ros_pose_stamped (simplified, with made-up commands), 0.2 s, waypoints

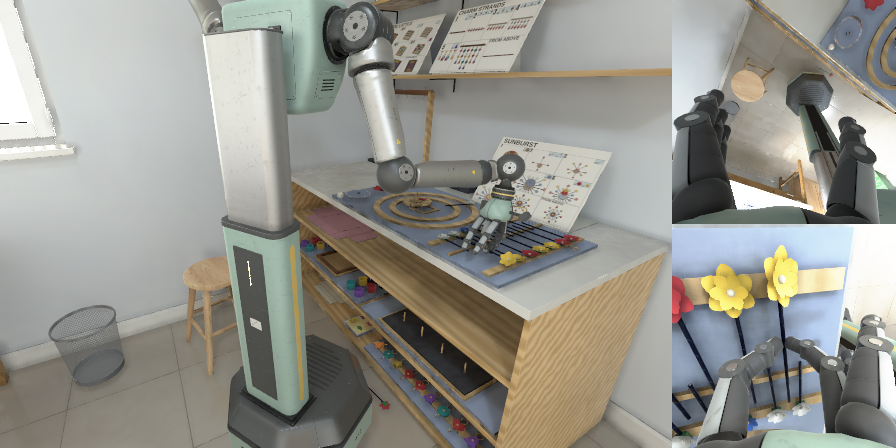R 227 -568 847, -22 5 -98, -86 46 21, 0, tips 0 -10 145, 23 89 140, 0 8 147, -23 78 145. L 410 329 1320, 0 0 -100, 0 -100 0, 126, tips 0 76 145, 23 -74 147, 0 -74 147, -23 -74 147. Base. Camera -782 -694 1308, 77 50 -38, 54 -84 -2
right_pose: {position: {x: 0.2274, y: -0.5676, z: 0.8465}, orientation: {x: 0.513, y: -0.851, z: -0.078, w: 0.080}}
right_gripper: {position: 0.0001}
right_thumb: {thumb_x: 0.0000, thumb_y: -0.0098, thumb_z: 0.1453}
right_index: {index_x: 0.0230, index_y: 0.0889, index_z: 0.1401}
right_middle: {middle_x: 0.0000, middle_y: 0.0080, middle_z: 0.1466}
right_ring: {ring_x: -0.0230, ring_y: 0.0778, ring_z: 0.1454}
left_pose: {position: {x: 0.4103, y: 0.3294, z: 1.3200}, orientation: {x: -1.000, y: 0.000, z: 0.001, w: 0.000}}
left_gripper: {position: 0.1261}
left_thumb: {thumb_x: 0.0000, thumb_y: 0.0757, thumb_z: 0.1449}
left_index: {index_x: 0.0230, index_y: -0.0740, index_z: 0.1466}
left_middle: {middle_x: 0.0000, middle_y: -0.0740, middle_z: 0.1466}
left_ring: {ring_x: -0.0230, ring_y: -0.0740, ring_z: 0.1466}
base: {forward: 0.0000, left: 0.0000, turn_left: 0.000}

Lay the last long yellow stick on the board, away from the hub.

right_pose: {position: {x: 0.2273, y: -0.5676, z: 0.8465}, orientation: {x: 0.513, y: -0.851, z: -0.078, w: 0.080}}
right_gripper: {position: 0.0000}
right_thumb: {thumb_x: 0.0000, thumb_y: -0.0030, thumb_z: 0.1423}
right_index: {index_x: 0.0230, index_y: 0.0895, index_z: 0.1399}
right_middle: {middle_x: 0.0000, middle_y: -0.0038, middle_z: 0.1415}
right_ring: {ring_x: -0.0230, ring_y: 0.0777, ring_z: 0.1454}
left_pose: {position: {x: 0.4101, y: 0.3295, z: 1.3200}, orientation: {x: -1.000, y: 0.000, z: 0.001, w: 0.001}}
